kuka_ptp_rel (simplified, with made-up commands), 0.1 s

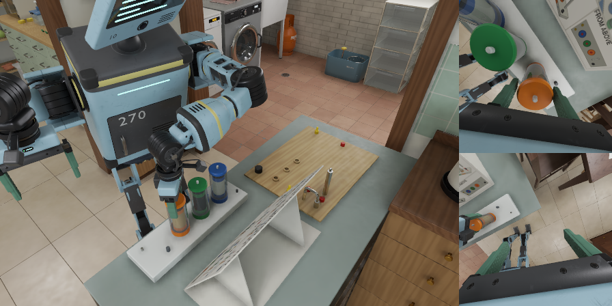R joints 131 65 -83 113 -69 111 -127, 391 -331 1184, 0 0 -100, 0 -100 0, 110. L joints 116 2 -102 89 97 -79 139, 426 -65 973, 0 0 -100, 81 -59 -1, 68. Torso joints 465. Base. Camera 1023 -263 1650, -65 42 -63, 56 83 -2

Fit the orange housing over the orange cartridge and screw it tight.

L: PTP_REL {A1 0.03, A2 -0.02, A3 0.05, A4 0.07, A5 -0.03, A6 -0.06, A7 6.04}
